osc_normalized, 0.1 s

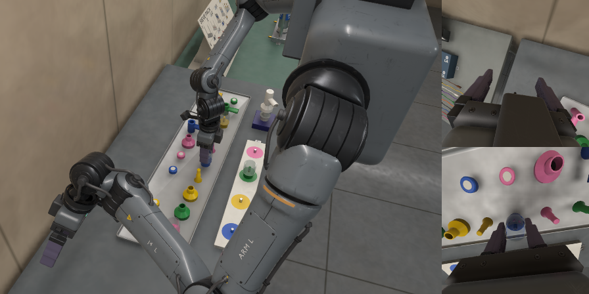R 310 -246 57, 0 0 -100, -3 -100 0, 41. L 502 299 221, 33 35 -88, 16 -94 -31, 94. Base. Camera 100 701 1010, 12 -72 -68, -96 -25 9

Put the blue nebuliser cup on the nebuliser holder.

[-0.043, 0.071, 0.090, 0.000, 0.000, 0.000, 0.97, 0.000, 0.000, 0.000, 0.000, 0.000, 0.000, -1.00, 0.000, 0.000, 0.000]
